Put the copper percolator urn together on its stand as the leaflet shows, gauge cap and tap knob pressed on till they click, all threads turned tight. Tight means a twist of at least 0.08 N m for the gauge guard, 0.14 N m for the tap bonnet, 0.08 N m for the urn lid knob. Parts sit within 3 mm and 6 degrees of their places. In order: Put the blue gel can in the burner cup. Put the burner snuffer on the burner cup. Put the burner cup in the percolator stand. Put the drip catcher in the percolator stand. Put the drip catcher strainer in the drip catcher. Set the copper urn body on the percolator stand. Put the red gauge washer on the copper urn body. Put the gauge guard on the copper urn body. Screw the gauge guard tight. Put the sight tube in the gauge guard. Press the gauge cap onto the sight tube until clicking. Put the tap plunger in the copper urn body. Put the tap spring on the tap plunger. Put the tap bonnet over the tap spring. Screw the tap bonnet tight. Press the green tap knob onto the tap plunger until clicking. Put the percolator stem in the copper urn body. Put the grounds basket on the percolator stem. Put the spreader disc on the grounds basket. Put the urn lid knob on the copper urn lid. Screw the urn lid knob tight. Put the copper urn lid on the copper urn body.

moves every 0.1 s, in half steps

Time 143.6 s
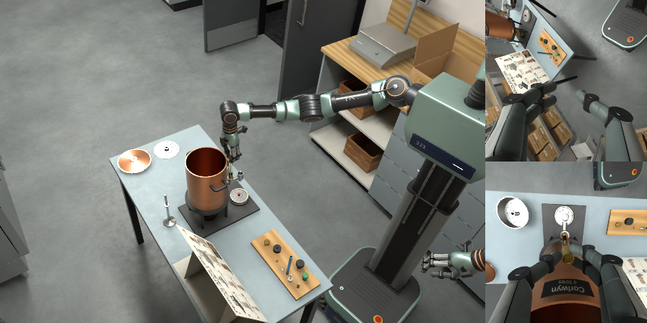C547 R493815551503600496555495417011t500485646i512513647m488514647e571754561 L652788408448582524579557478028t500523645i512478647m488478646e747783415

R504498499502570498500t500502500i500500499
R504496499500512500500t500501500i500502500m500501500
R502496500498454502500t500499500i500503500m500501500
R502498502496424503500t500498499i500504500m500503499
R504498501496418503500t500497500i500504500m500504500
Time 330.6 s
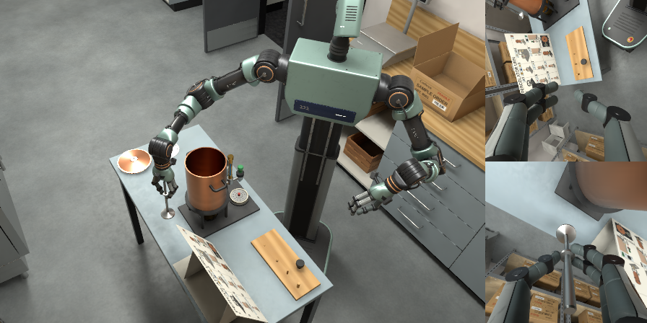C547 R429828512498599489592498460014t500484645i512515646m488515647e462764592 L605788464443582495580557520023t500521645i512480647m488480646e684783517

R525408464490496501500
R529410464490496503500
R533408463489496506500
R535410463491496505500
R537410464491496505500
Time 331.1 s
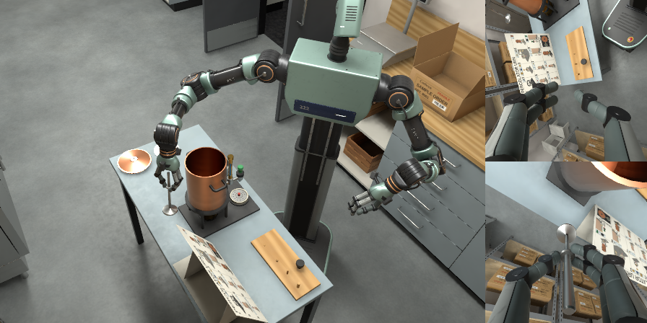C547 R436804502494598480593498464014t500484645i512515646m488515647e457756591 L605788464443582495580557520023t500521645i512480647m488480646e684783517

R539410464489496506500
R538412470489496506500
R539410472487496506500
R541408474487496506500
R541408478487496506500
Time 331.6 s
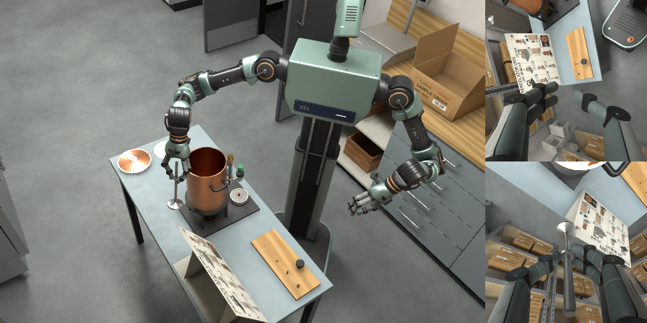C547 R446780493490595469594500467014t500484645i512515646m488515647e455753585 L605788464443582495580557520023t500521645i512480647m488480646e684783517

R539412478485496506500
R534424483486496504500
R527444488490498503500
R516468496
hold
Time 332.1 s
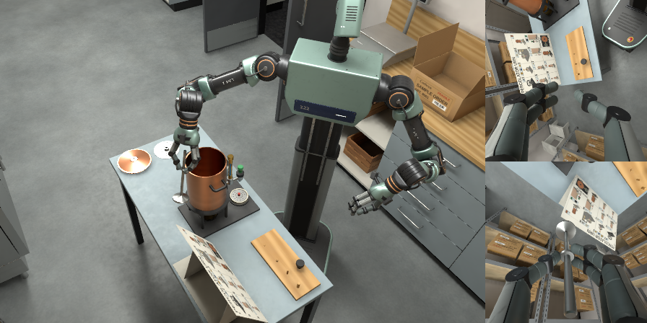C547 R454763488487591460595500469014t500484645i512515646m488515647e455754577 L605788464443582495580557520023t500521645i512480647m488480646e684783517

hold
hold
hold
hold
B496506492
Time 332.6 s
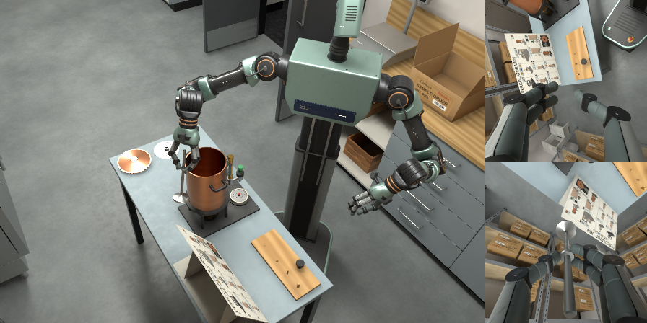C547 R454763488487591460595500469014t500484645i512515646m488515647e455754577 L605788464443582495580557520023t500521645i512480647m488480646e684783517

B489518477
B481531460
B476541448
B472549439
B471550437
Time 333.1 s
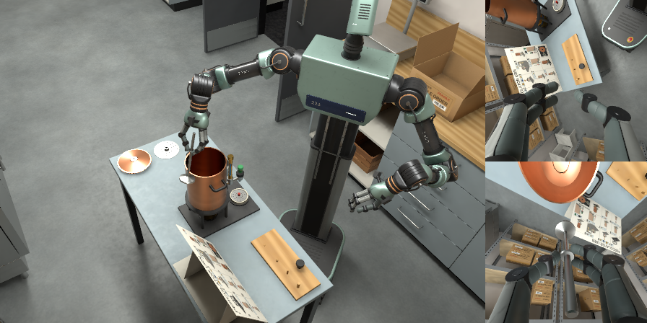C547 R461763515481591463589500455014t500484645i512515646m488515647e476753602 L606788468443582504582557508023t500521645i512480647m488480646e694782507

B472549438
B475544444
B480534455
B487521471
B495509488
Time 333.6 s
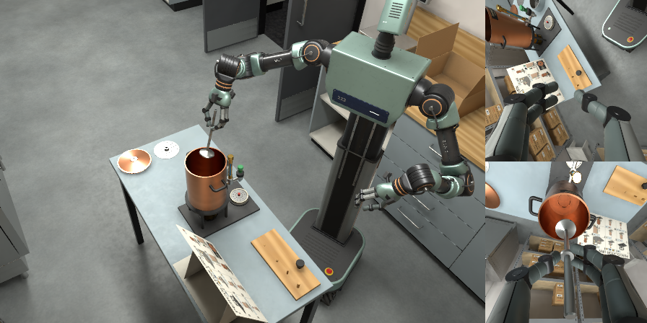C547 R477762543474591467579500439014t500484645i512515646m488515647e506754626 L611788470444582514582557493023t500521645i512480647m488480646e701783494

hold
hold
hold
hold
hold
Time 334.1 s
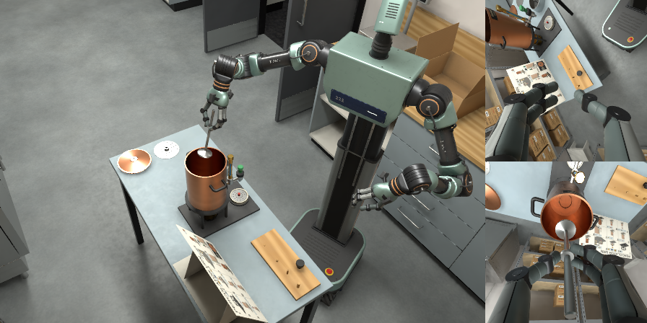C547 R474763543475591467579500439014t500484645i512515646m488515647e506754627 L608788470445582514582557492023t500521645i512480647m488480646e701783494

hold
hold
hold
hold
R497528505507500495500
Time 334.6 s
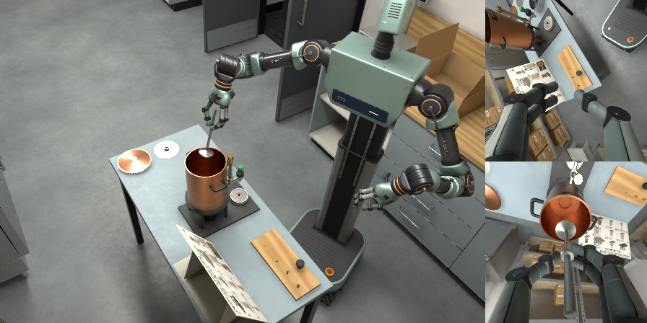C547 R476763543474591467579500439014t500484645i512515646m488515647e506754627 L610788470444582514582557492023t500521645i512480647m488480646e702783494

R499560504515500490500
R497590496516500488500
R494608489515500490500
R492618487513500490500
R490614487513500492500
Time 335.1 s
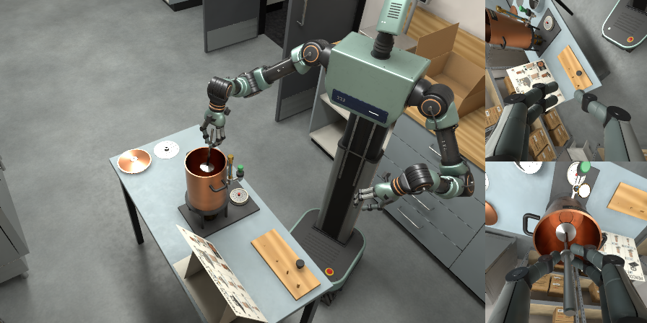C547 R473788542485597480579500439014t500484645i512515646m488515647e514771615 L610788470444582514582557492023t500521645i512480647m488480646e702783494

R490602487513500492500
R492588485513500492500
R490576483513500492500
R490572483515500490500
R490564483513500490500
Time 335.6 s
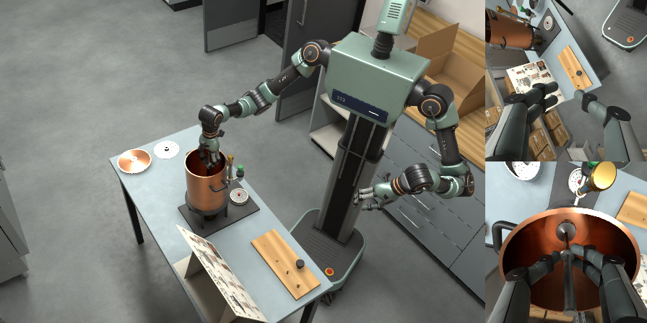C547 R470811538493599491580500439014t500484645i512515646m488515647e523780600 L610788470444582514582557492023t500521645i512480647m488480646e702783494

R492552487511500492500
R497530494508500497500
hold
hold
hold
